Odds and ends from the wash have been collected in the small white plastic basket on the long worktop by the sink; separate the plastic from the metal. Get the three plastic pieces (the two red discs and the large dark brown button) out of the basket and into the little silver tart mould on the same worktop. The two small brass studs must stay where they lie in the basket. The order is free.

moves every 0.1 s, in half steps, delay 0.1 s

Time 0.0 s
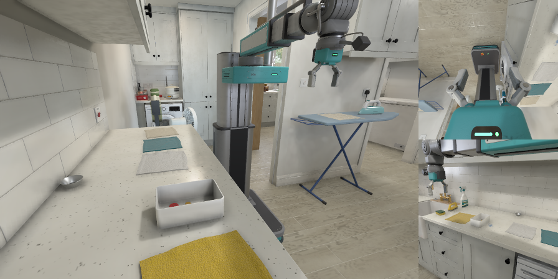C518 R580509394500600500404500473070e577460419

hold
R500502500
R500510500e500510500
R500520500e500520500
R500530500e500530500
R500540500e500538500
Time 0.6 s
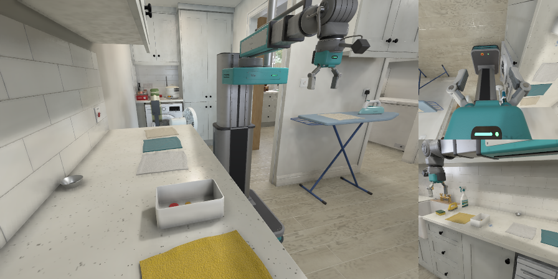C518 R580511394500600500404500473070e577462419

R500548500e500544500
R500556500e500544500
R500556500e500544500
R500556500e500544500
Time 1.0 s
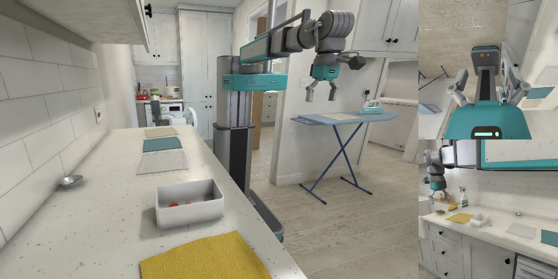C518 R580521394500600500404500473070e577472419

R500558500e500544500
R500558500e500544500
R500556500e500544500
R500556500e500544500
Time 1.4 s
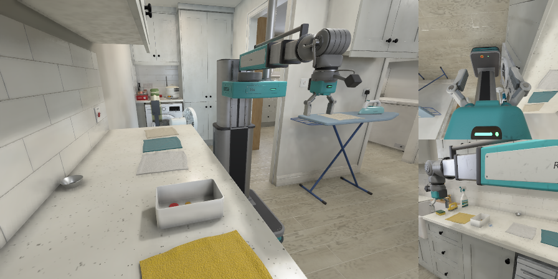C518 R580531394500600500404500473070e577482419

R500556500e500544500
R500558500e500544500
R500558500e500544500
R500556502e500544500
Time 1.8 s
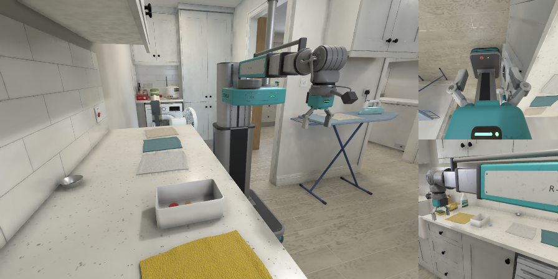C518 R580541394500600500404500473070e577492419

R500556502e500544500
R500556500e500544500
R500556500e500544498
R500556500e500544500
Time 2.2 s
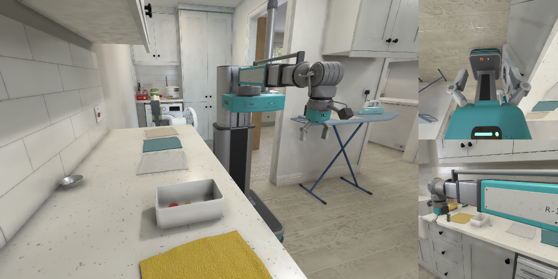C518 R580551394500600500404500473070e577502419

R500556500e500544500
R500554500e500544500
R500548500e500544500
R500538500e500538500
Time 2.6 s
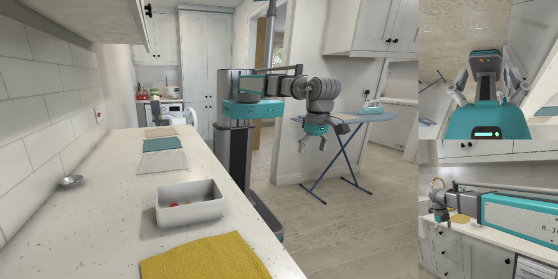C518 R580561394500600500404500473070e577512419

R500524500e500524500
hold
hold
hold
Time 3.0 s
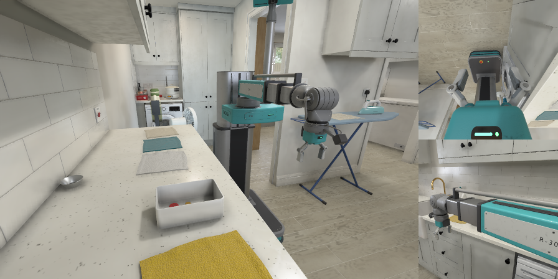C518 R580566394500600500404500473070e577518419

hold
R475500489500506500463
R449500481500510500500
R428500471500514500500
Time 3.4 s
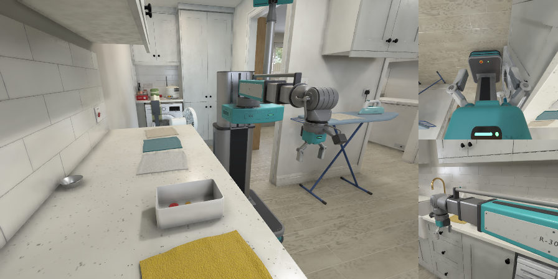C518 R578566393500600500403500475069e575517418

R415500466500518500500
R407500463500520500500
R407500461500522500500
R407500461500522502500
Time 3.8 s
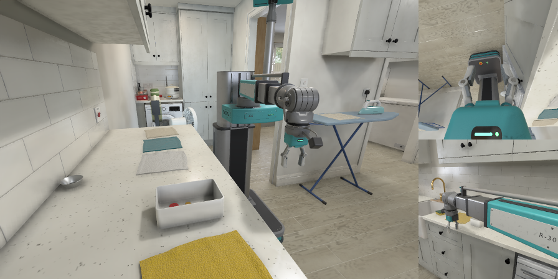C518 R561566386500600500401500487041e560517411

R407500463500520502500
R407500463500520500500
R407500463500520500500
R407500463500520502500
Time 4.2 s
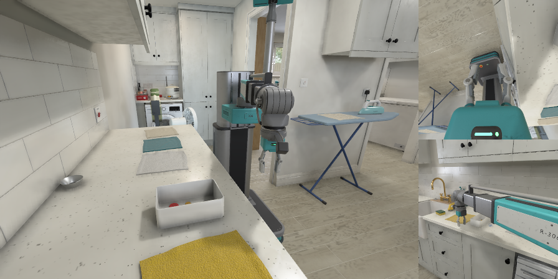C518 R540566377500600500400500503033e543517403

R409500463500520502500
R409500463500520500500
R407500463500520500500
R407500461500520502500
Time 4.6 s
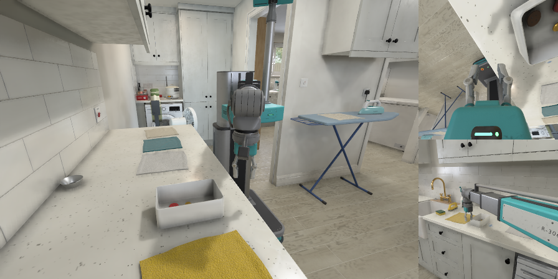C518 R520566369500600500402500519033e525517394

R411500464500520502500
R426500470500516500500
R447500478500512500500
R470500488
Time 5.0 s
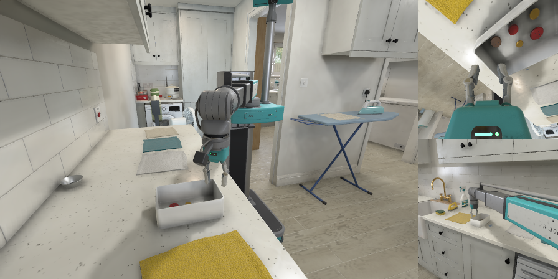C518 R501566361500600501405500532033e508517386

R485500493500502502500
hold
R498500500
hold
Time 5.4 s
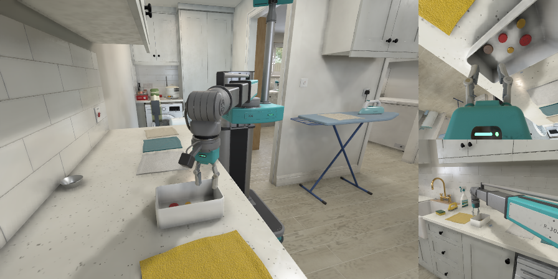C518 R496566360500600500406500535033e504517384

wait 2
R500504500
R500516500e498516500
R500532500e498532500
R500548500e498542500
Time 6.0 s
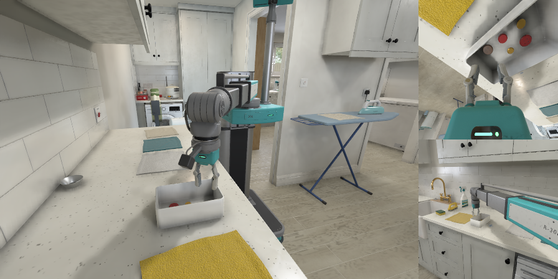C518 R496568360500600500406499535033e504519384

R500556500e498544500
R500558500e498544500
R500556500e498544500
R500552500e500544500
